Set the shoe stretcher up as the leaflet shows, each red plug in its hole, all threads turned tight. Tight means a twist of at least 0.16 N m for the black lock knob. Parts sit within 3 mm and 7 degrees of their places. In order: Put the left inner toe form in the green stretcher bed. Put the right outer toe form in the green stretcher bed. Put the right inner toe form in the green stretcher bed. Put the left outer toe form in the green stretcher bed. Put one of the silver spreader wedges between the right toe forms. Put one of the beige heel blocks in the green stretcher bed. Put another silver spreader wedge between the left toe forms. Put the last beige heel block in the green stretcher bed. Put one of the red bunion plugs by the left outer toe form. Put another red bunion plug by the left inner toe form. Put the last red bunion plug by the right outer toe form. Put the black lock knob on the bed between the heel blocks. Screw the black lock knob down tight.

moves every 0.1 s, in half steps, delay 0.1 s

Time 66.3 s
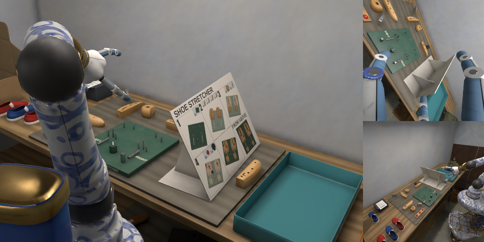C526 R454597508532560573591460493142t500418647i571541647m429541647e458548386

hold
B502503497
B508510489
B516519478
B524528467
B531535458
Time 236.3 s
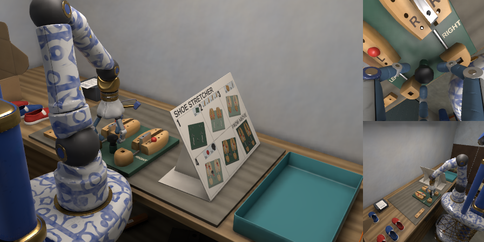C526 R447663544501600500474501403060t500462639i533519639m467519639e425547487

R511426519508488497500e499492455
R520424532511480494500e490496464
R531432543517472492500e481500480
R538448555522466491500e486502493
R543466560524462487500e513498500
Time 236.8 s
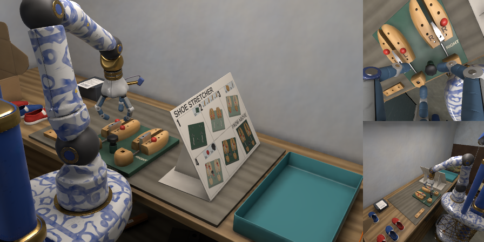C526 R452645552503599512492512401060t500462639i533519639m467519639e424545478

R546484562526460483500
R543494560524462482500
R537498553521468483500
R530500545518476486500
R522502533514482489500
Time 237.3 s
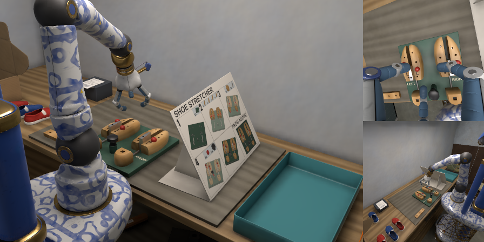C526 R463641568509594534527531409060t500462639i533519639m467519639e431544479

R515502520508488493500
hold
hold
hold
hold
hold
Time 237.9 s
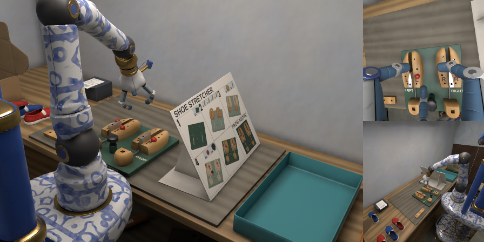C526 R465642572510591539535534412060t500462639i533519639m467519639e432545482

R499500502
hold
hold
hold
hold
hold
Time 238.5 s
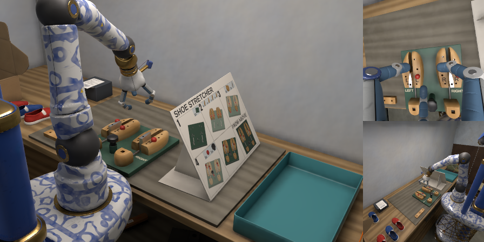C526 R465642572510591539535534412060t500462639i533519639m467519639e432545482

hold
hold
hold
hold
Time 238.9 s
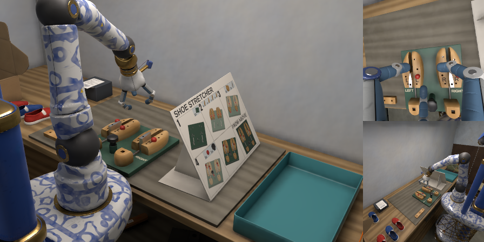C526 R465642572510591539535534412060t500462639i533519639m467519639e432545482

R500500500
done
